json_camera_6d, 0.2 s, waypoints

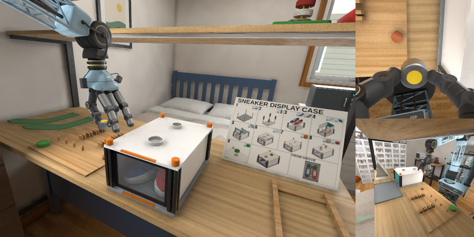R -266 5 648, 0 95 30, 86 15 -48, 37, tips 0 -32 176, 30 98 175, 0 28 178, -30 94 176. Base. Camera 421, 6 -95 -31
{"arm": {"position": [-0.266, 0.005, 0.648], "rotation": [0.506, -0.255, 0.824, 0.863, 0.153, -0.482], "gripper": 0.037, "thumb": [0.000, -0.032, 0.176], "index": [0.030, 0.098, 0.175], "middle": [0.000, 0.028, 0.178], "ring": [-0.030, 0.094, 0.176]}, "base": [0.000, 0.000, 0.000]}

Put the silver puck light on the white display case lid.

{"arm": {"position": [-0.216, 0.001, 0.622], "rotation": [0.468, -0.244, 0.850, 0.884, 0.143, -0.446], "gripper": 0.022, "thumb": [0.000, -0.018, 0.171], "index": [0.030, 0.099, 0.175], "middle": [0.000, 0.006, 0.171], "ring": [-0.030, 0.094, 0.176]}, "base": [0.000, 0.000, 0.000]}
